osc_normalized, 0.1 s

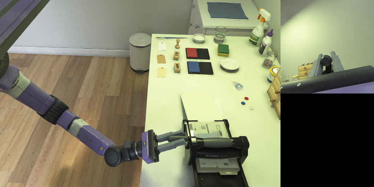R 294 -596 187, 9 -89 44, -100 -9 2, 24. Camera -165 -495 863, 70 6 -71, 8 -100 -1

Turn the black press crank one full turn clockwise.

[-0.070, -0.005, -0.044, 0.009, -0.284, 0.001, 1.00]
